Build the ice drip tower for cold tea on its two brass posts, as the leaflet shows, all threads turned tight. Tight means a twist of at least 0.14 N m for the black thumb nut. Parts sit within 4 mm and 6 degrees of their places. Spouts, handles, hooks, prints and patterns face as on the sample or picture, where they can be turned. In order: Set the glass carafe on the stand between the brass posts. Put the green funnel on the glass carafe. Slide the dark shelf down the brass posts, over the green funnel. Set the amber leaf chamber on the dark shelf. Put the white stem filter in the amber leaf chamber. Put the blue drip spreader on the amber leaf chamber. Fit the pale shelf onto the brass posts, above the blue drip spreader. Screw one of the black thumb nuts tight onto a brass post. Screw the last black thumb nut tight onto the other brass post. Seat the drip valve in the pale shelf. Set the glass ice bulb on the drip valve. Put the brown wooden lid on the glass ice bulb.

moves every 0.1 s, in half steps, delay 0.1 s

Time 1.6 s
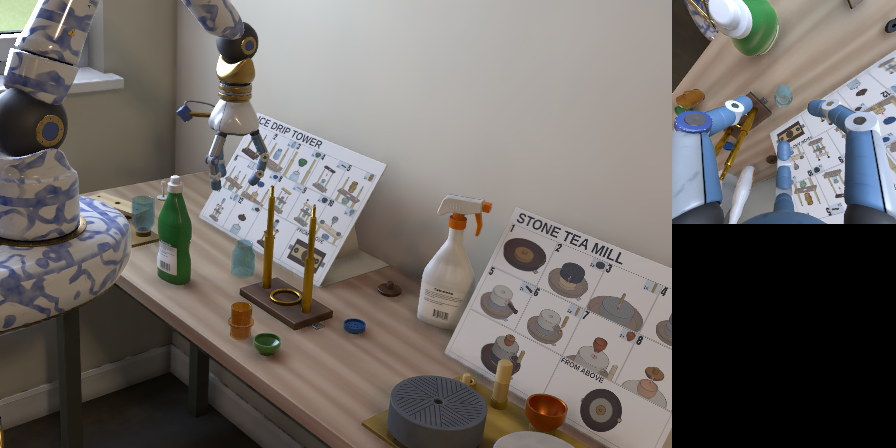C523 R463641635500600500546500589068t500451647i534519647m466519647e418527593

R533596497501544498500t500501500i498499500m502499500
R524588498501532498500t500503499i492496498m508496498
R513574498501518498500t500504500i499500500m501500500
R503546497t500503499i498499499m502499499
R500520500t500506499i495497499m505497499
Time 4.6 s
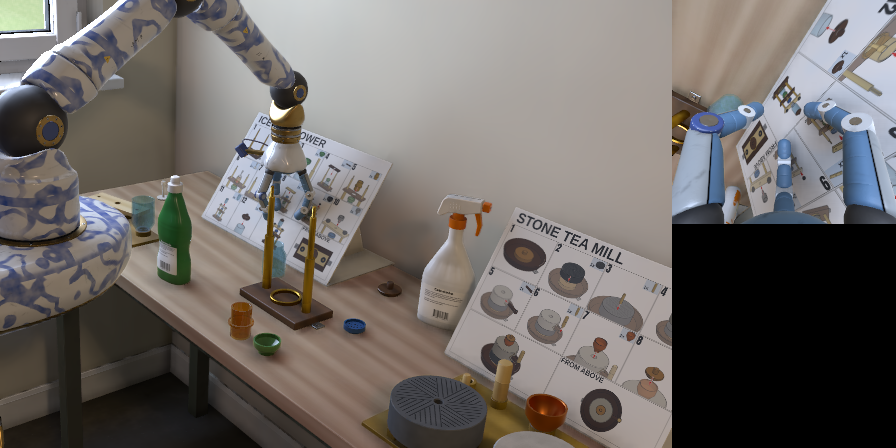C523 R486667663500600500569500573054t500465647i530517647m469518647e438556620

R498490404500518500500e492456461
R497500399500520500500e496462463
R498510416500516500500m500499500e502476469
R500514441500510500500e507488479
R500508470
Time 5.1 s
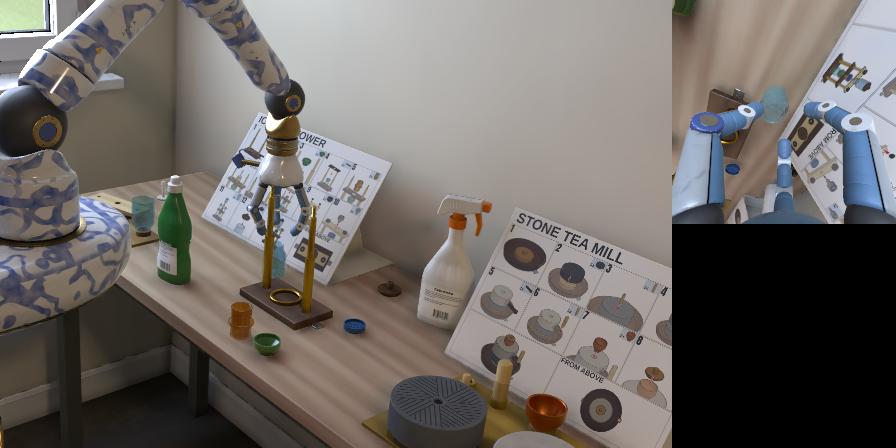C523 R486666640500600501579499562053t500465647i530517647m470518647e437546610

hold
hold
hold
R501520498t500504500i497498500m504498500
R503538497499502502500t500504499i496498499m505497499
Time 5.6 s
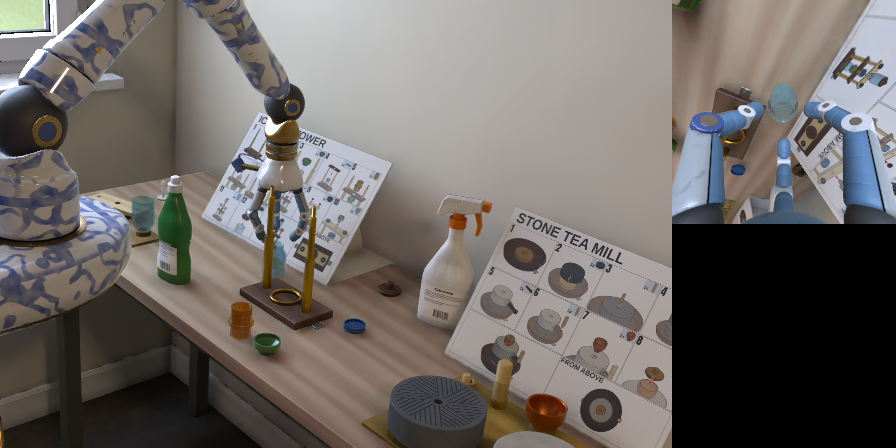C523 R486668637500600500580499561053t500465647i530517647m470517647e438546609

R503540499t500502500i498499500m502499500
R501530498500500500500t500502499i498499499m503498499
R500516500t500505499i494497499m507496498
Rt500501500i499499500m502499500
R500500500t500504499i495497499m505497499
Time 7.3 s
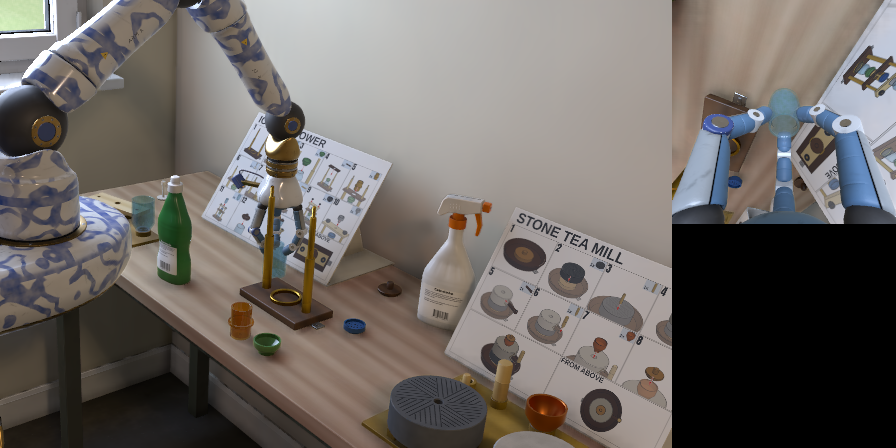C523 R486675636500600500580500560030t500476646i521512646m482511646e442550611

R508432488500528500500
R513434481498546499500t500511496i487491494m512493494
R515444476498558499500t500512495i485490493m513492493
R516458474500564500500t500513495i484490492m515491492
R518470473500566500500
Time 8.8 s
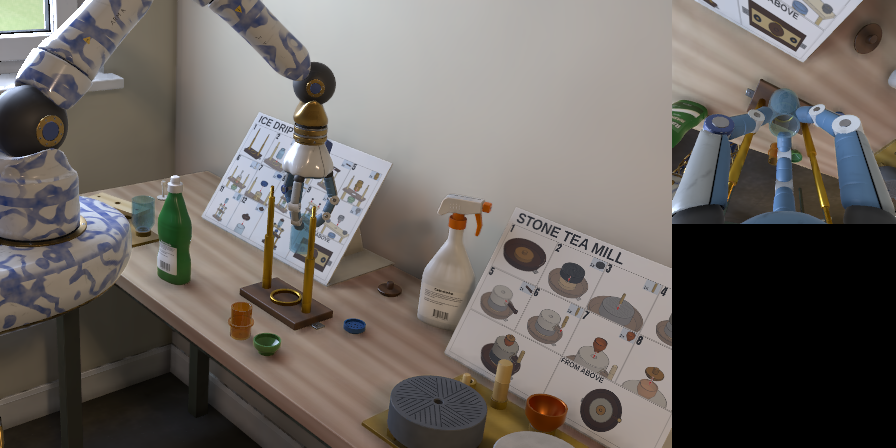C523 R499654617500600500560500420029t500477646i521512646m483511646e434543609

R515540476500554500500
R510550484501538498500
R505550491499522497500
R502532494
R501512498500502500500
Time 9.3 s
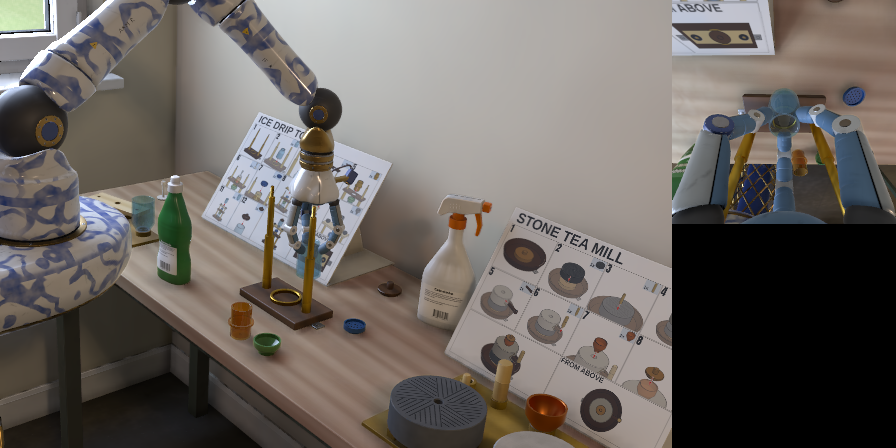C523 R502664612500600500521500402029t500477646i521512646m483511646e440550613

R498500499
hold
hold
hold
R485498488e491494501
R473500475
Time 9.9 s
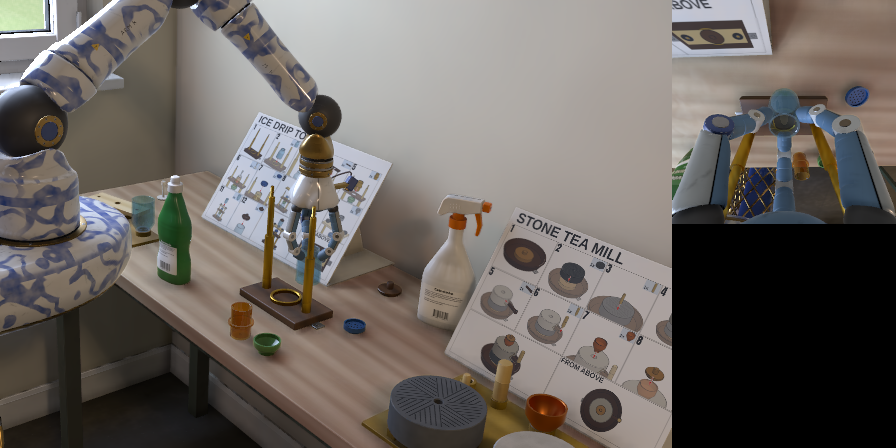C523 R502666612500600500520500402029t500477646i521512646m483511646e440551613

R466502471
R466506469
R471512475
R479516482
R489516490
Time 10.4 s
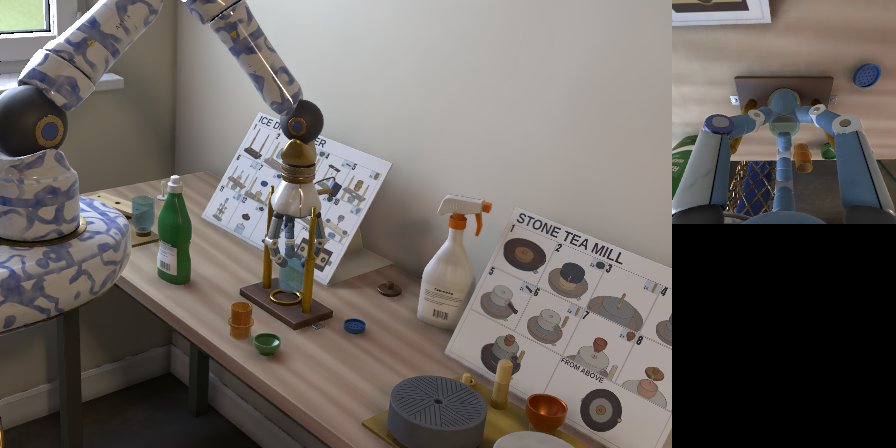C523 R494668605500600500520500402029t500477646i521512646m483511646e438547610

R496514494
R498514499
R500514500
hold
hold
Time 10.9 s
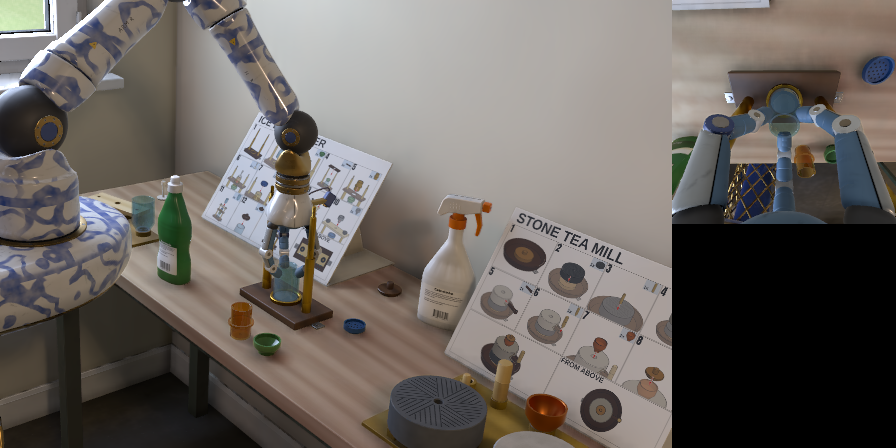C523 R493672604500600500520500402029t500477646i521512646m483511646e440548611

hold
Rt500506498i492494497m507495497
R500500500t500500501i499500500m501500500
R500498500t500499500i501500500m499500500
Rt500499500i501501500m499501500
R500496500t500498499i502501499m498501499
R500490500t500497499m498501499
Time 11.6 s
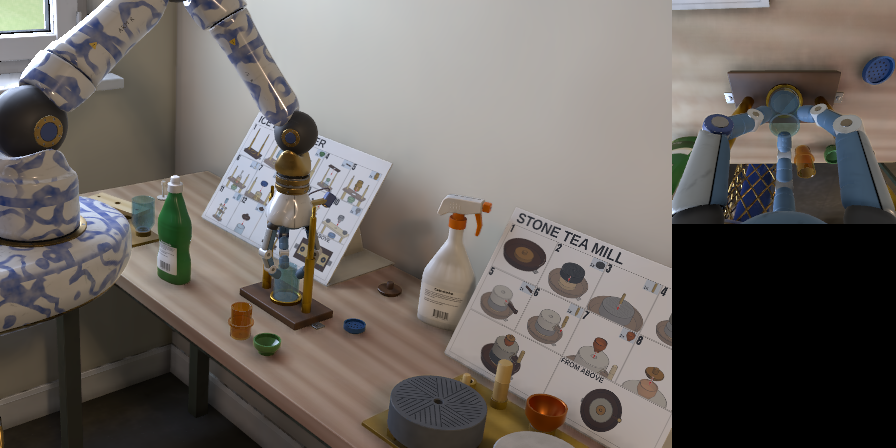C523 R493672604500600500520500402033t500475647i522513647m481512647e440548610

R500466500t500491500i507504500m491505500
R502440501t500487501i512506501m486507501
R500414500t500488501m487507501
R500398500i507504500
R500392500m496502500
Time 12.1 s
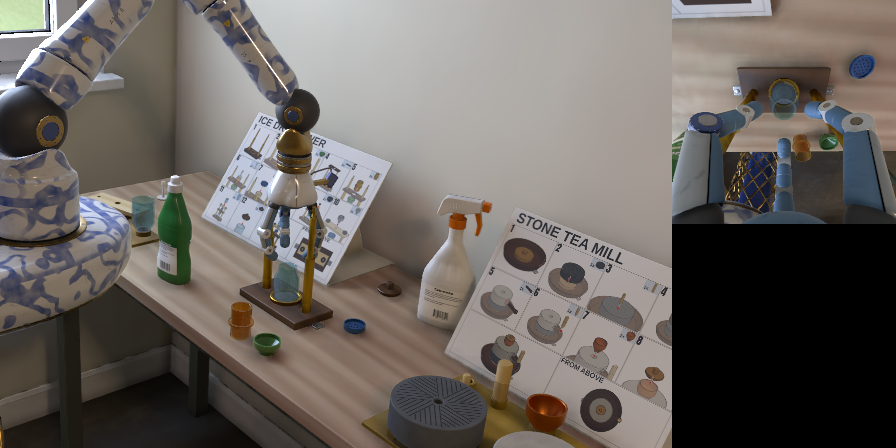C523 R493660604500600500520500402058t500463647i532519647m469518647e433542608

R501394498m498501500
R499400491499490502500
R498410480499480502500
R496434464499466502500
R494456451499454502500
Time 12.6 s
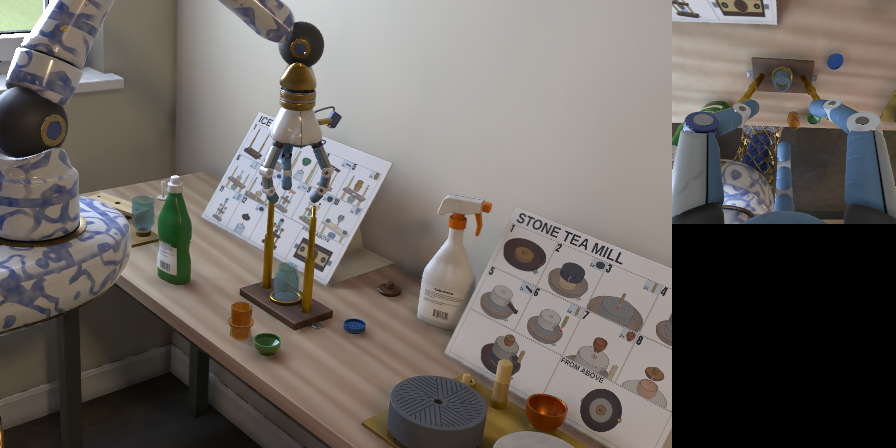C523 R493632602500600500528500404065t500460647i535521647m465520647e422530599

R495478443499446502500
R494492440499444502500
R493502442499444502500
R494508440500444500500
R494518440500444500500
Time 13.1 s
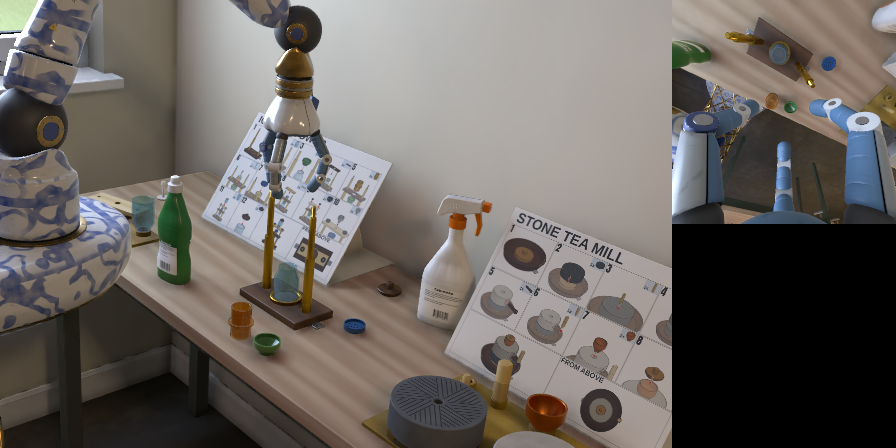C523 R491626587500600500570500428065t500460647i535521647m465520647e420525587

R492526440499444502500
R493538442499444502500
R493556442500444500500
R493576447500448500500
R493590453500456500500
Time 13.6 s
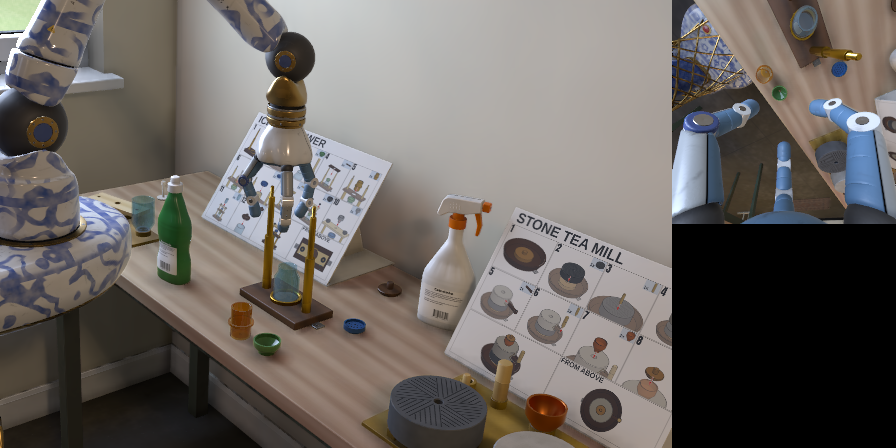C523 R489634572500600500595500468065t500460647i535521647m465520647e424525581

R496600464500468500500
R496604475500478500500e573542505
R497606484500484500500e576548501
R497602490498490499500e571550491
R498588495e560546487
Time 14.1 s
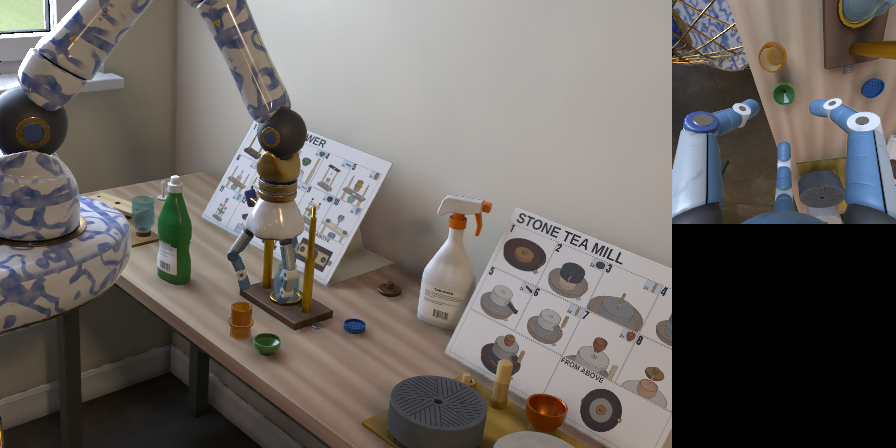C523 R488663562499600500600501501065t500460647i535521647m465520647e443536581

R498566499e543538488
R499534502e522520491
R500510500e506506496
Re501500498
hold
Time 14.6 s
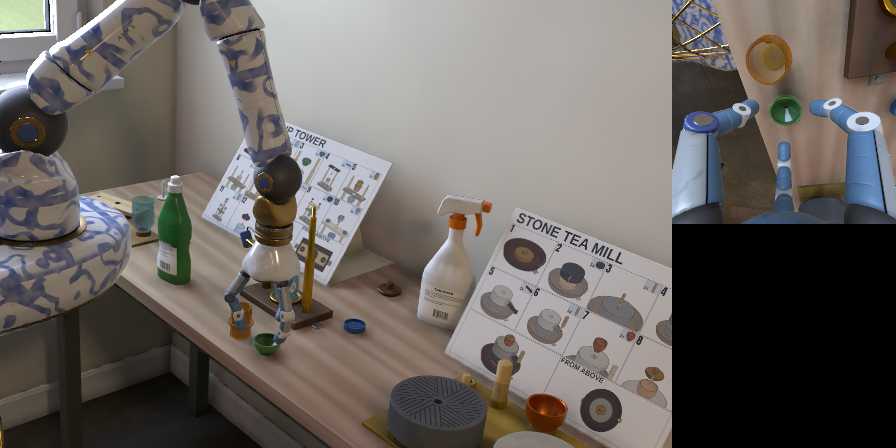C523 R488678562500600499600500503065t500460647i535521647m465520647e453544578

hold
hold
R502516501t500501500i499499500m501499500
R504534501t500505499i495497499m505497499
R504534501502500501500t500503500i498499500m502499500
R501526503t500502500i498499500m502499500
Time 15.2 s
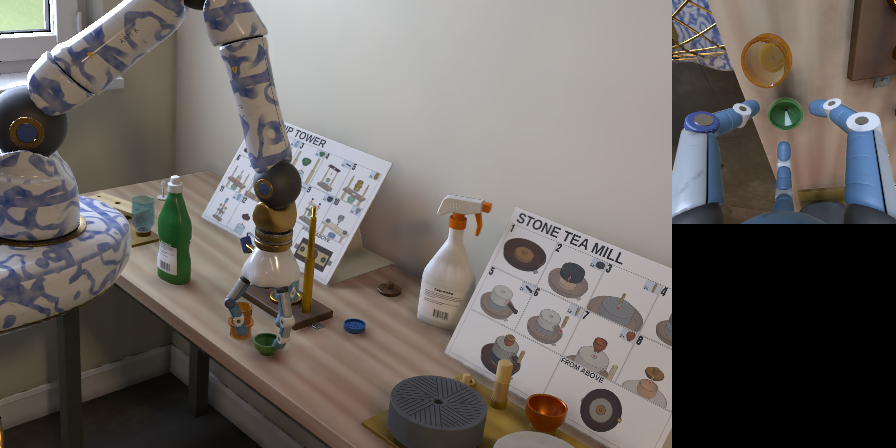C523 R488681562500600499600500503062t500461647i534520646m466519647e456546578

R500514500t500505499i494496499m506496499
Rt500502500i499499500m502499500
Rt500499500m499500500
Rm498501501
Rt500503500i498499500m502499500
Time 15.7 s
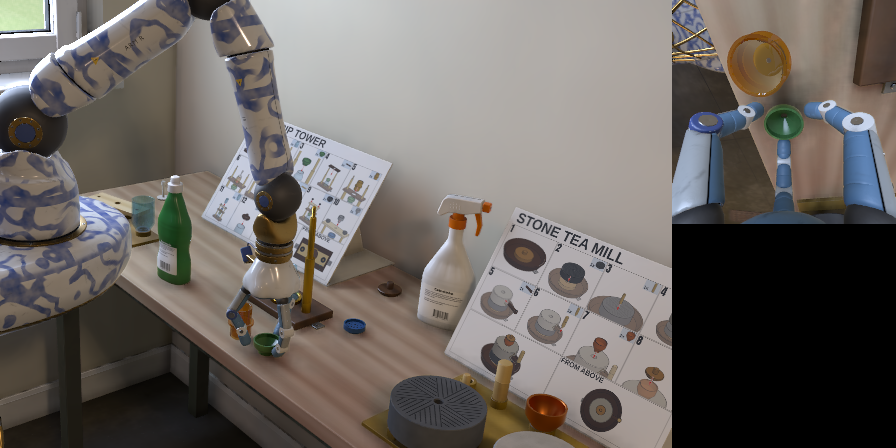C523 R489685562500600500600500503052t500466646i530517646m471517646e458549576

Rt500505500i496498500m504498500
Rm505498500
Rt500505500i496498500m504498500
Rt500505500i496498500m504497500
Rt500505500m504497500
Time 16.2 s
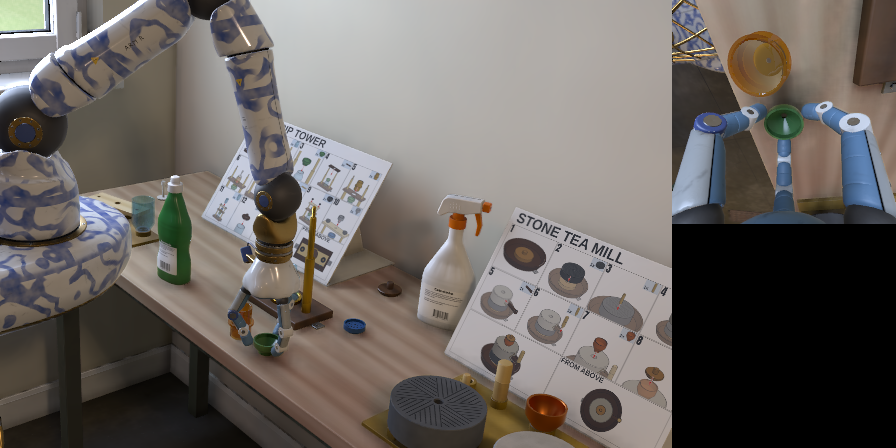C523 R489685562500600500600500503044t500470647i527515646m474515647e458549576

Rt500499500i499500500m500499500
Rt500503499i496497499m505497498
Rt500508497i491494497m510494496
Rt500511496i488493495m513493494
R500496500m512493495
R499470502500498500500
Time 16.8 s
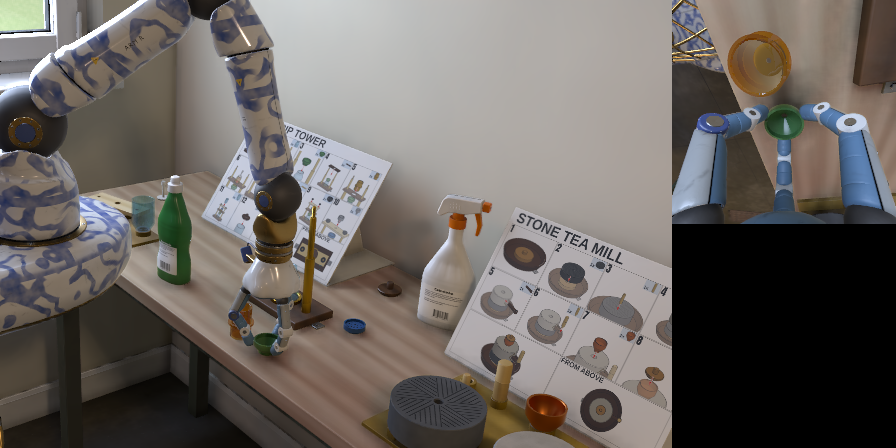C523 R489685562500600500600500503040t500472646i525514646m476515646e458549576

R497440503500494500500
R489414513500486500500
R481402523500476500500
R475402536500462500500
R469410544500452500500
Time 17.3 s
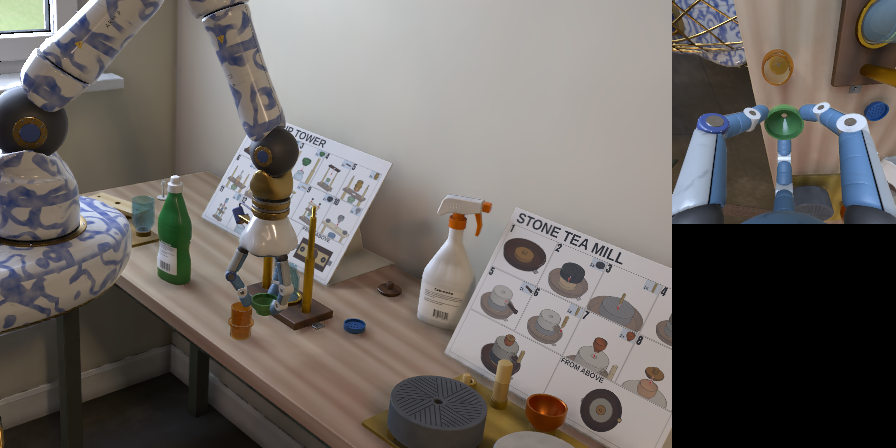C523 R486665565500600500599500517040t500472646i524514646m476515646e445537579

R471426551499446502500
R475440553499442502500
R483452553499442502500
R490460552499442502500
R497466550499442502500
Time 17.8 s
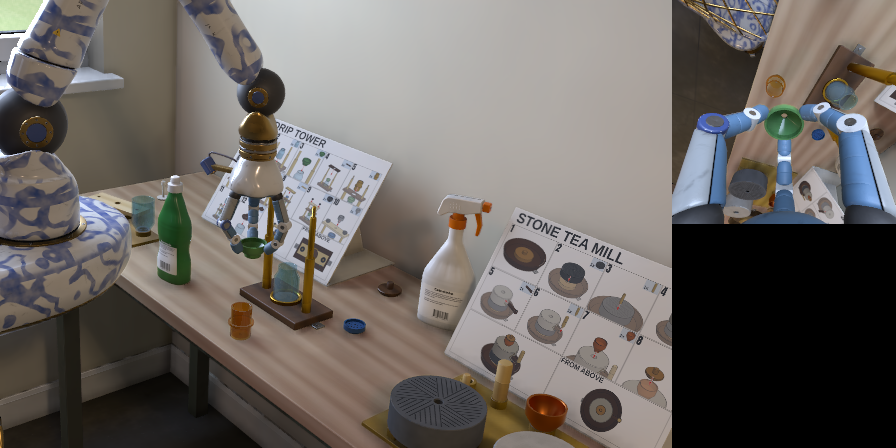C523 R479649578500600500581500559040t500472646i524514646m476515646e426525579

R502470549502442501500m511492496
R511478546502444501500
R519482547500444500500
R524488547500444500500
R529496544502444501500e521512520
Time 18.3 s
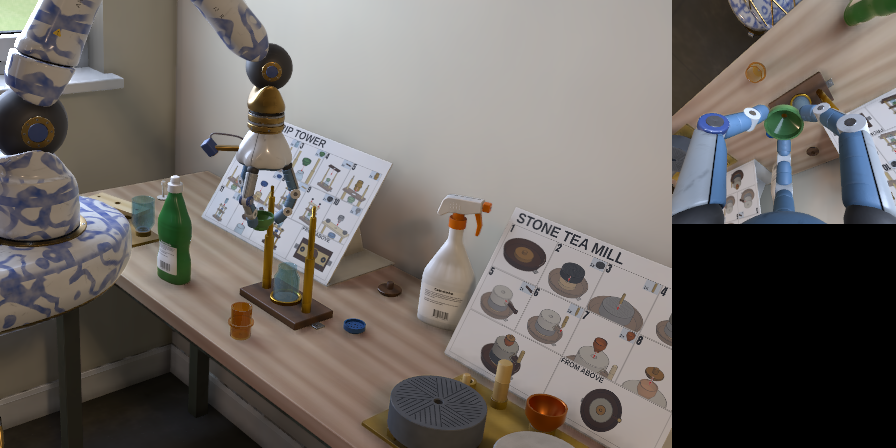C523 R481641592500600500533500594040t500472646i524514646m475514646e423524579

R538510543501444503500
R542526543500446500500
R539552533501454498500
R532570524501466498500
R522574516500478500500
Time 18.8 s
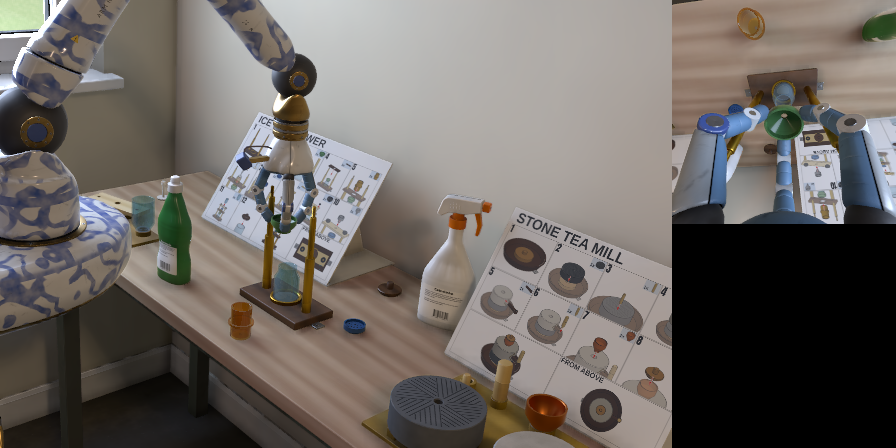C523 R491649603500600500486500599040t500472646i524514646m475514646e433530585

R511564506
R502538501503498499500
R498512499
hold
hold
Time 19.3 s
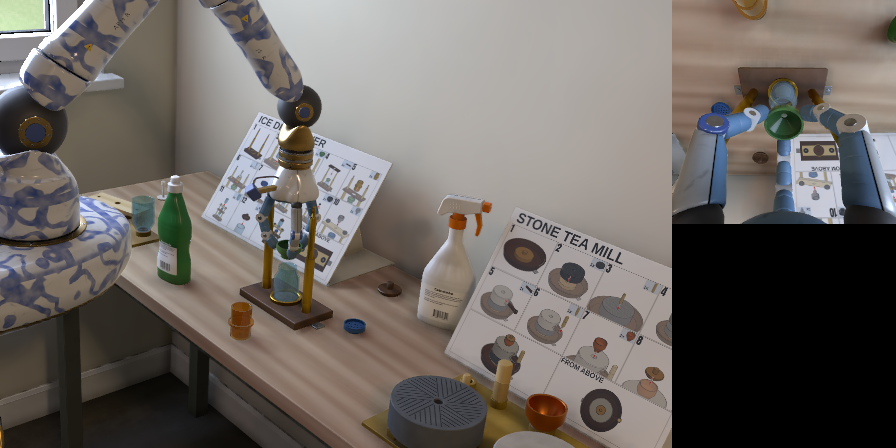C523 R493660604500600500479500598040t500472646i524514646m475514646e442537589

R501510498
R499522496
R499522496
R501516498
R500514500498500499500i491493496m512492495
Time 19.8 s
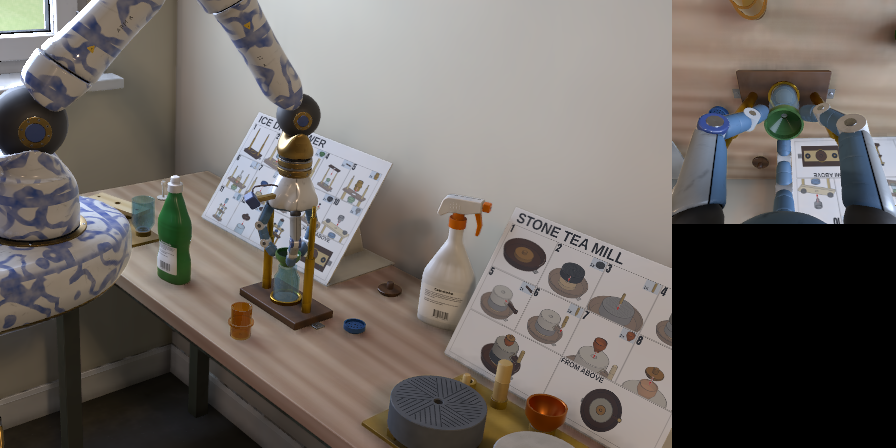C523 R493664604500600500479499598040t500472646i524514646m475514646e444539589

R500514500
R500508500
hold
hold
Rt500507498i492495498m509494497
Rt500503499i497498499m503498499
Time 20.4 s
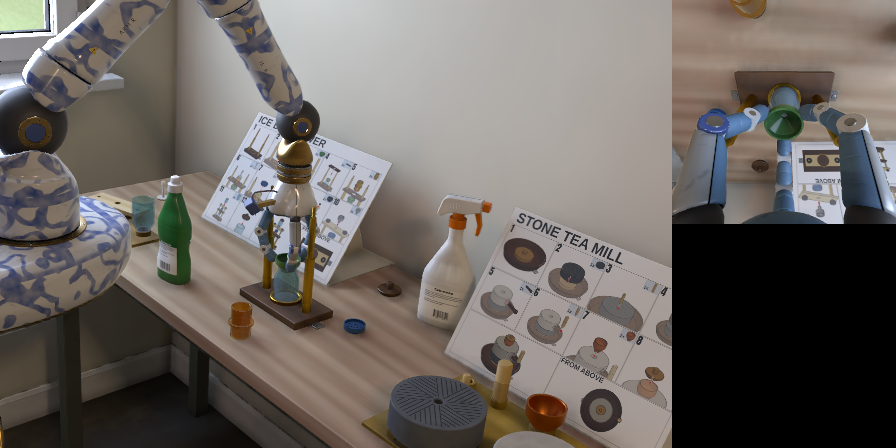C523 R493666603500600500479500598040t500472646i524514646m475514646e445540590

Rt500499500i501500500m499500500
R500498500t500499500i501501500m499501500
R500494500t500498500i501501500m498501500
R500488500t500498500i502501500m498501500
R500466500t500494500i505503500m495503500
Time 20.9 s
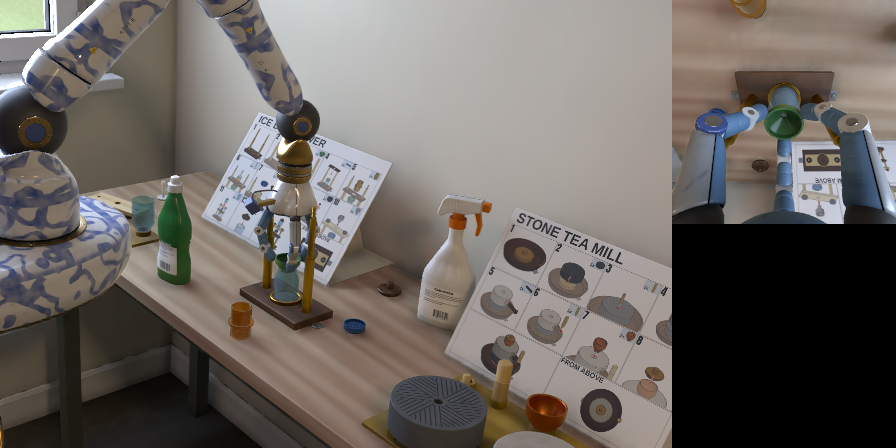C523 R493666604500600500479500598045t500470647i526515646m474515647e445540590

R499438502t500489500i510506500m491505500
R495414507500496500500t500485500i514508500m487508500
R491398514500492500500t500483500i516509500m485509500
R481398525500486500500i511506500
R471402539499480502500
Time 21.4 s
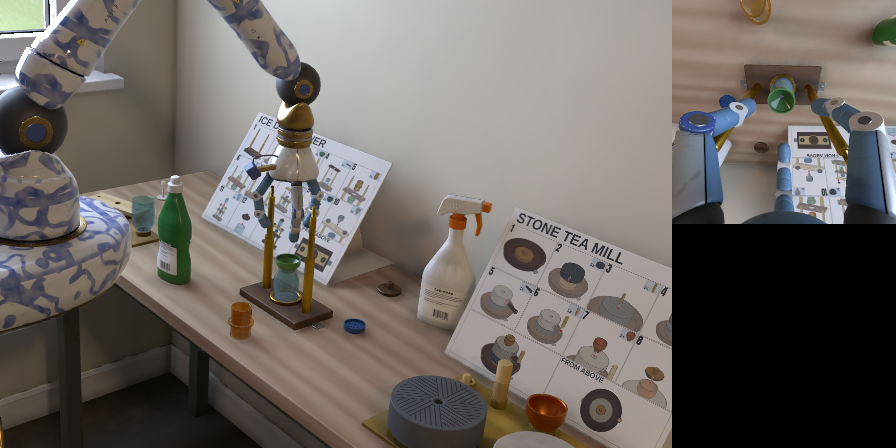C523 R492648605501600500477500597076t500453647i540523647m461523647e435531586

R459416556499470502500
R449432567499462502500i501501500
R437452575499458502500
R432470578501454503500
R430486577501454503500
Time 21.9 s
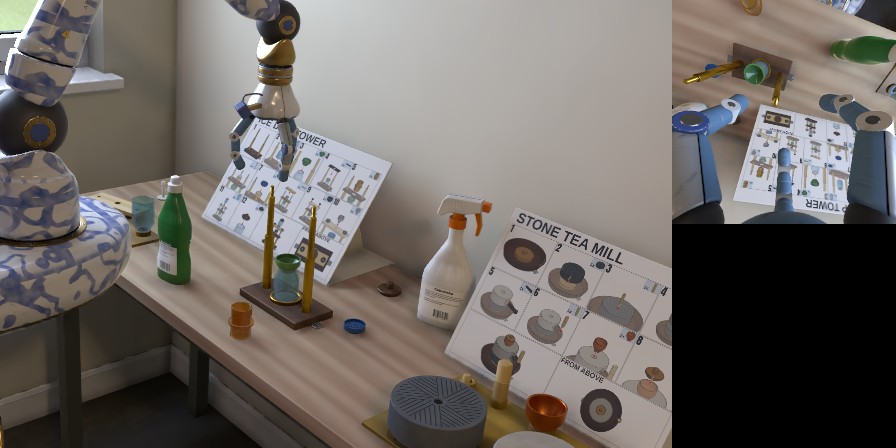C523 R480627620501600499449501586090t500447647i546526647m454526647e421524583

R426494576502452501500
R425504573500452500500
R425512569499454502500
R421518567501454503500
R420518563502454501500
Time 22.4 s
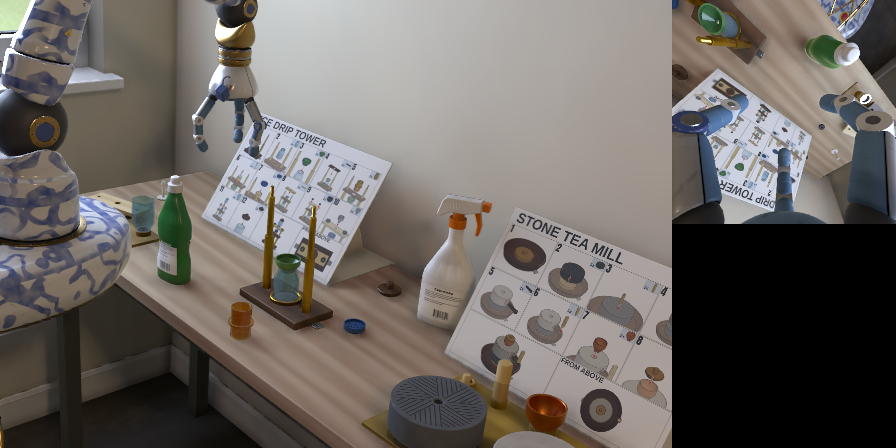C523 R462626638501600499420501560090t500447647i546526647m454527647e415524586

R419518560502454501500
R417518560501452503500
R417520555499452502500
R416520553500454500500e486510533
R414520552502454501500
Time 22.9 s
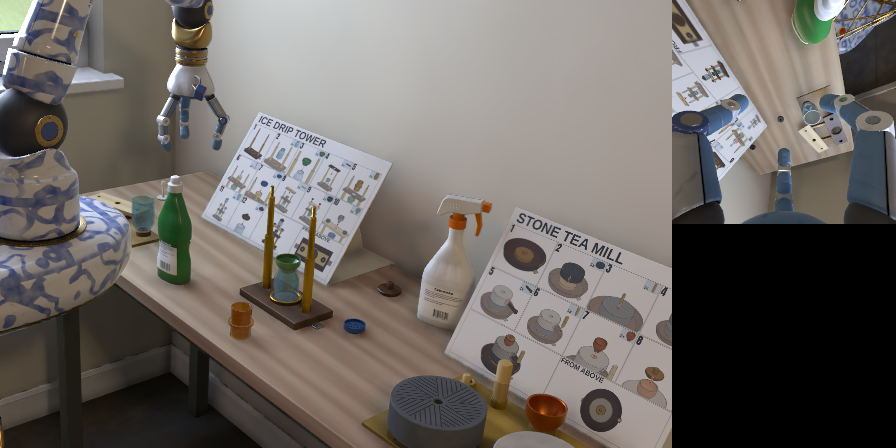C523 R438632656500600499401500515090t500447647i546526647m454527647e414525593

R411520549502454501500
R409522546502454501500
R407528546502454501500
R407534541499454502500
R406540539499454502500
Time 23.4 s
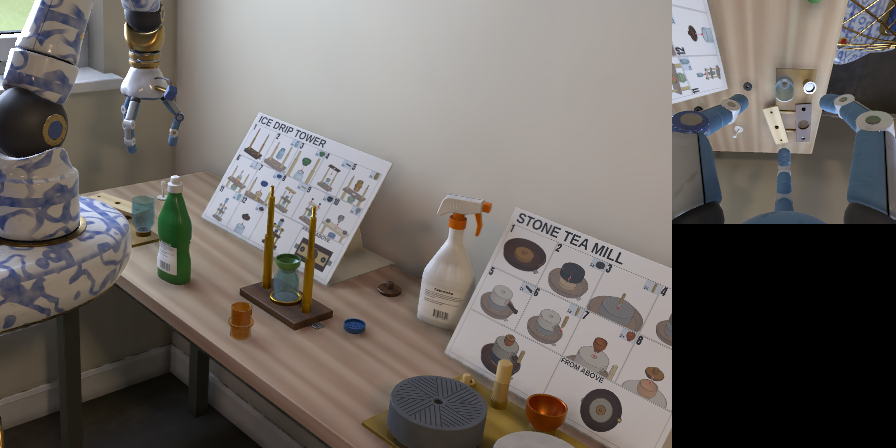C523 R416637668501600500403501476090t500447647i546526647m454527647e410529603

R407548535502456501500
R410556532502458501500
R419568524502462501500
R429580521502466501500
R445590517502474501500
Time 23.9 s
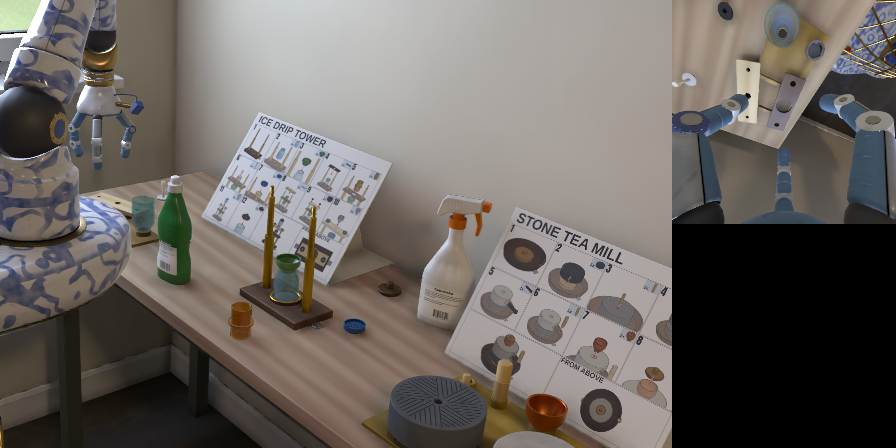C523 R389653679501600499423500436090t500447647i546526647m454527647e406539619

R460596511502482501500e476554555
R477588505502490501500e480548546
R491568501e487538531
R501536498e495522515
R503512499500500500500e499506504
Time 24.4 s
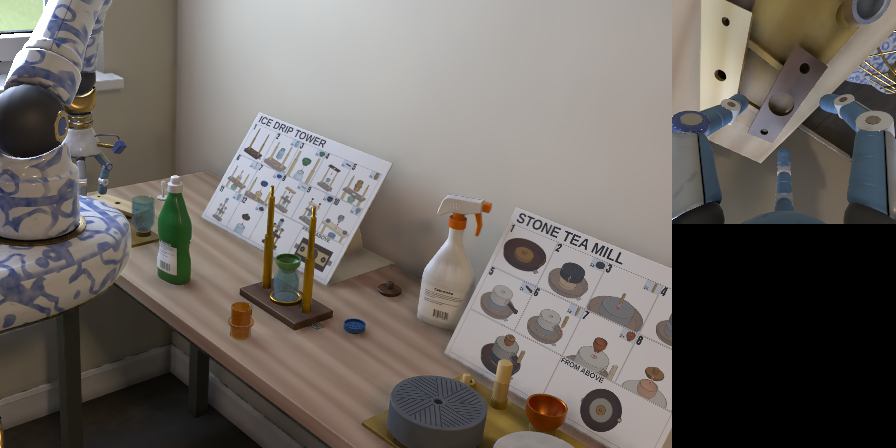C523 R379675681500600500434500425090t500447647i546526647m454527647e400552632

R503500499
hold
hold
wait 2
R502498501
hold
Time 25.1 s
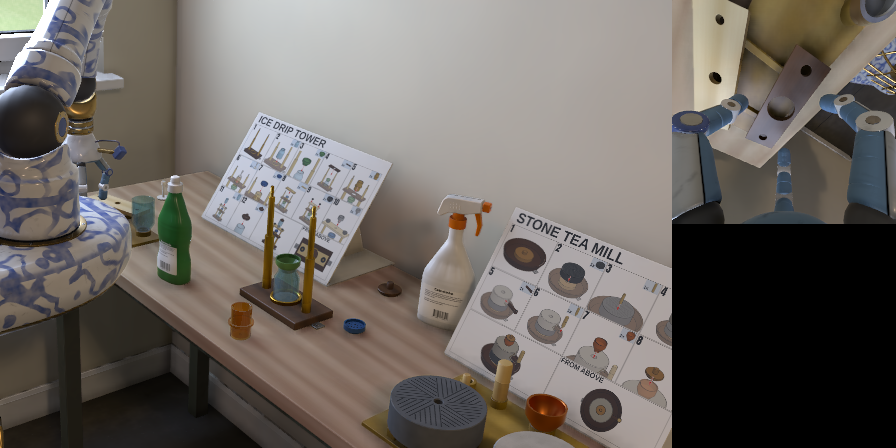C523 R379677681500600500434500425090t500447647i546527647m454527647e400553633

hold
hold
R498514493
R496530488500502500500
R494534492
R497530497
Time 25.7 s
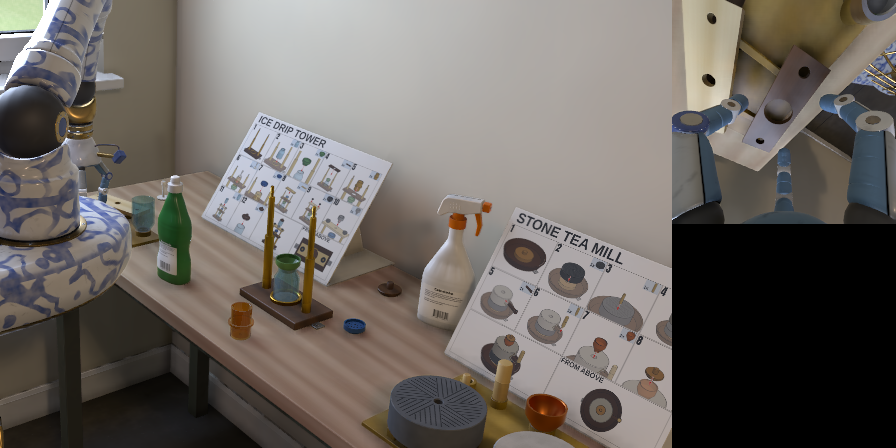C523 R379680680500600500434500425090t500447647i546526647m454527647e400554634

R501518498
hold
hold
hold
Rt500506500i495497500m505497500
Rt500511500i490494500m509494500
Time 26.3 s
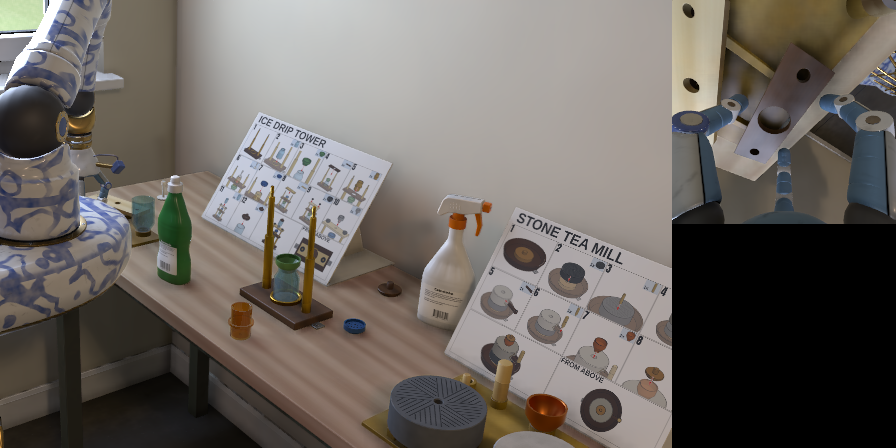C523 R379684680500600500433500425090t500447647i546527647m454527647e399557635

Rt500512500i490494500m510494500
Rt500507500m506496500
Rt500504499i495497499m506497499
Rt500509498i488493497m512493497
Rt500514497i483490495m517490495
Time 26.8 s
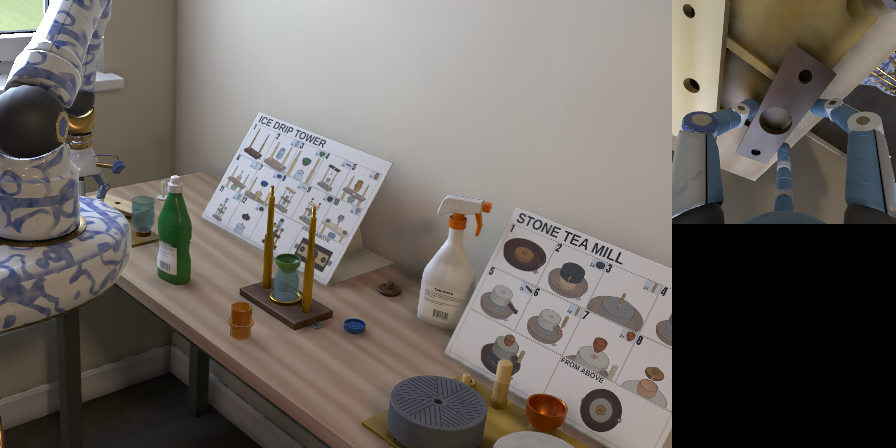C523 R379684680500600500433500425066t500459647i536521646m464521647e399557635

Rt500514497
R500482500t500518496i489490497m510490497
R502454501500502500500t500516496i490490497m509491497
R513426498500508500500t500514497i493491498m507492498
R525406494500516500500t500512498i497492499m504493499
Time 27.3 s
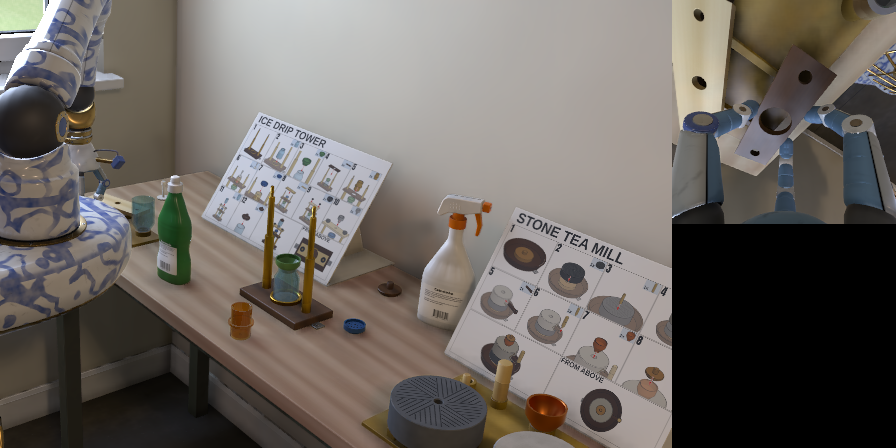C523 R379680680500600500433500426052t500460646i525519645m475518645e400554633

R543400492500528500500t500509499i501494500m499495500
R557406488499538502500t500507499i503495500m497496500
R571414485499546502500t500506499i503498500m497498500
R581424480498552499500t500505499i503499500m496498500
R589434476498558499500i504499500m496499500
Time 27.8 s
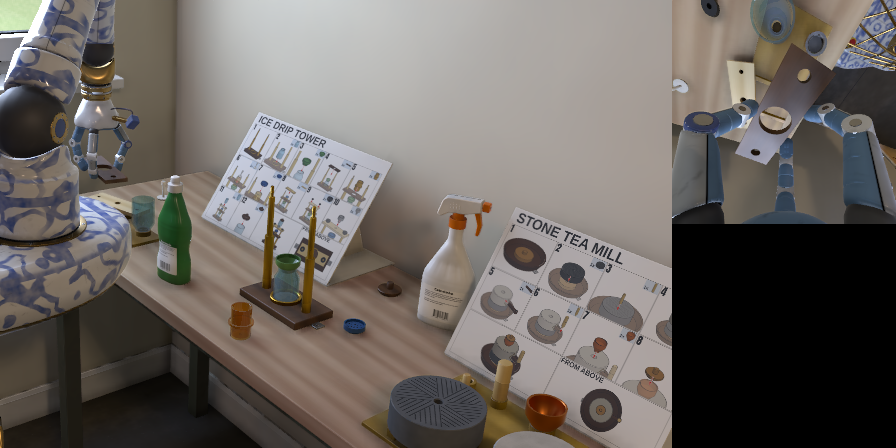C523 R392655677500600501415500447054t500459647i527519645m474519645e406538618

R594442474498564499500t500504499
R595448472498566499500t500507499i499496500m501496500
R596454468500566500500t500510498i493494498m507493498
R600460463500568500500t500514497i488491496m512491496
R596464462498568499500t500512497i490493497m510492497
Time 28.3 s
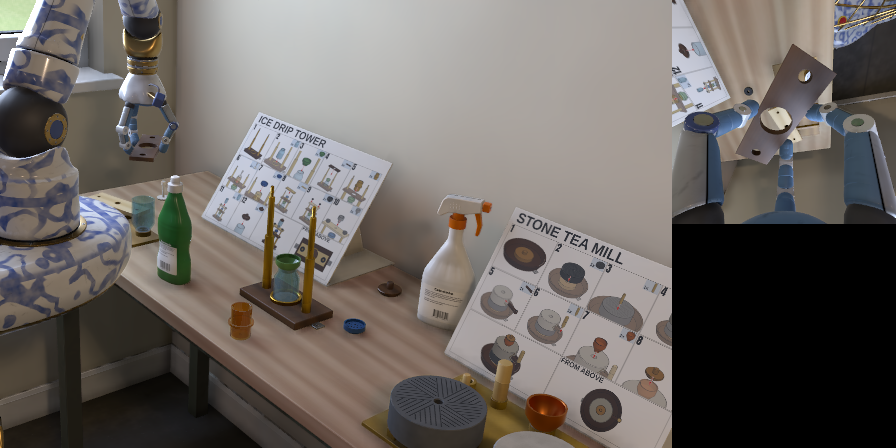C523 R417640670500600500400500504056t500460647i528519646m472519645e410530604

R594466461498568499500t500510498i496495499m504496499
R594468457499568497500t500508498i502497500m498497500
R593470452499568497500t500506499i504497501m496497501
R589470451500566500500t500505499i505498501m496498501
R588468448500566500500t500504499i505498501m495498501
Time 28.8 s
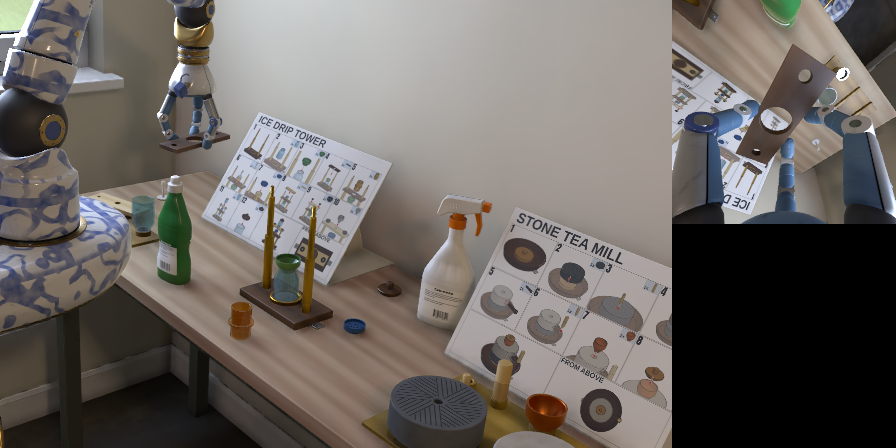C523 R440631660500600500419500559052t500460647i525520645m475520645e413526596

R589468447498568499500t500503499
R585468445499568497500i504498500m496498500e506498489
R585470441499568497500i501498500m499498500
R583470438498568499500t500507499i496496499m504496499
R582474436500568500500t500511498i491493497m509493497
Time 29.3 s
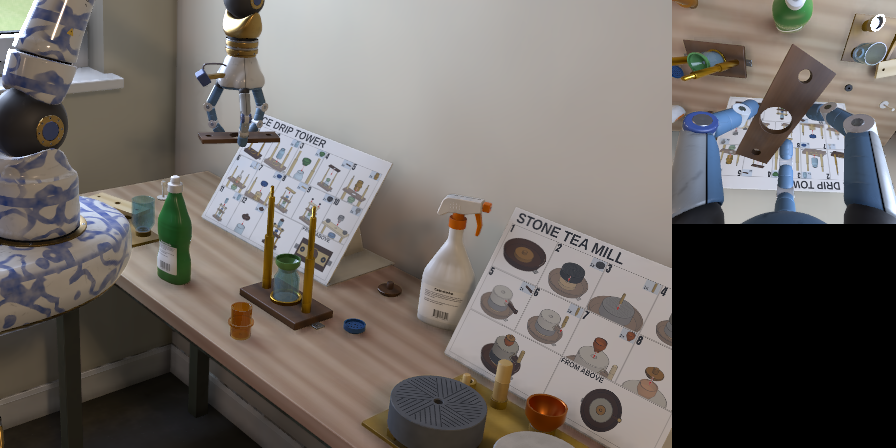C523 R467622644500600500477500597058t500460647i529520646m471520646e416525591

R581478433499568497500t500513497i488492496m512492496
R578482430499568497500t500511497i492494497m508494497
R578492430500566500500t500509498i498496499m501497499
R577504426500568500500t500507499i503496500m497496500
R569520431498562499500t500505499i505496501m495496501
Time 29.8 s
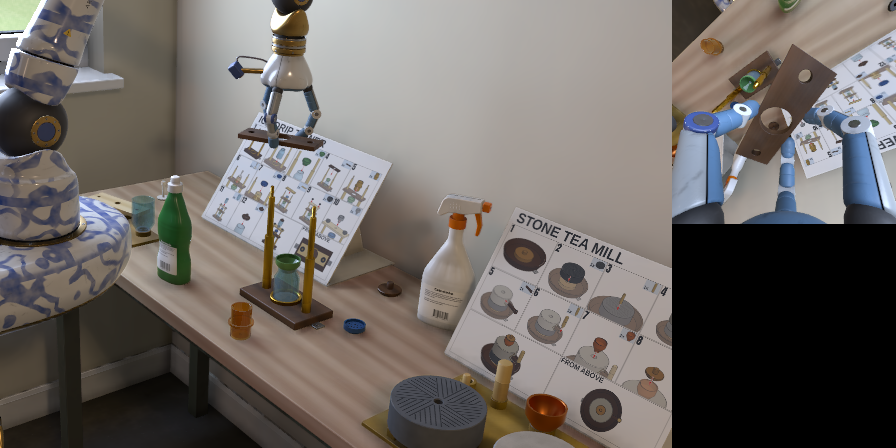C523 R488617625499600500540500592051t500461646i524520645m476520645e422527589

R555538441499552497500t500504500i505497501m495497501
R539552456499536497500t500504499i505498501m495498501
R519556475498518499500t500504500i504499501m496499501
R508544490500508500500t500503499
R501522498t500506499i498497499m502497499
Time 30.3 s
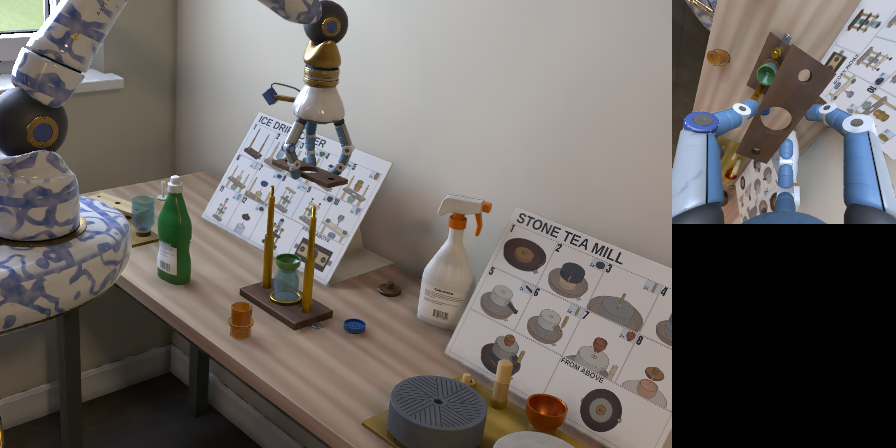C523 R502628612499600500574501568057t500460647i528520646m472520646e432531591

R500504500m503497499
Rt500507499i495496498m505496498
hold
R492500493i496497499
R479500482t500506499i498498500m502498500
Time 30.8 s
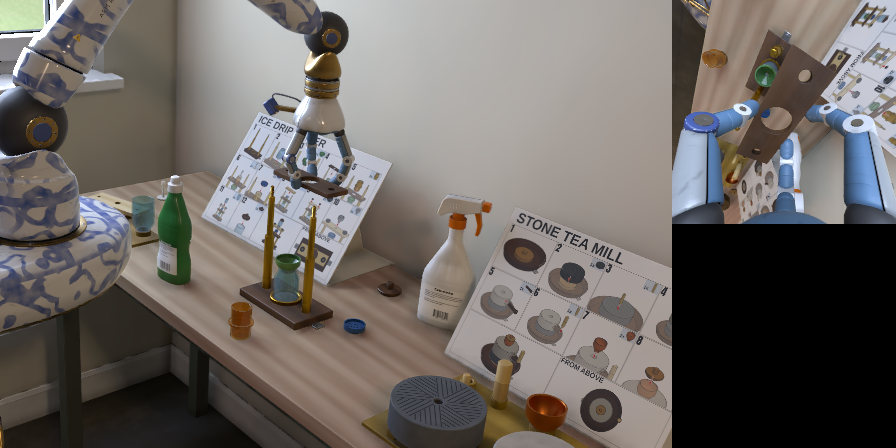C523 R502631611500600500575500567055t500460647i527520645m473520645e433532591

R471502475t500505499i499498500m501498500
R470504472t500504499i500498500m500498500
R478510479i501498500m499498500
R491514490498500499500t500503499i502498500m498498500
R498514499
